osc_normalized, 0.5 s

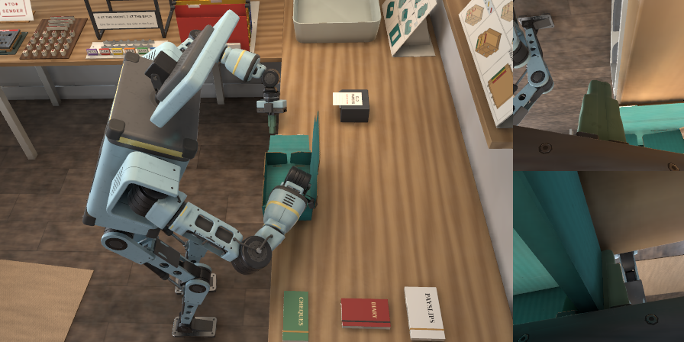R 404 -79 779, -35 3 -94, -8 -100 0, 9. L 405 362 764, -3 -57 -82, 93 -31 18, 0. Base. Camera 415 -1178 2265, -4 66 -75, 100 -2 -7

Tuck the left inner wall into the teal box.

[0.000, 0.000, 0.000, 0.000, 0.000, 0.000, 1.00, -0.007, -0.208, -0.046, -0.005, 0.065, 0.095, 0.99, 0.000, 0.000, 0.000]
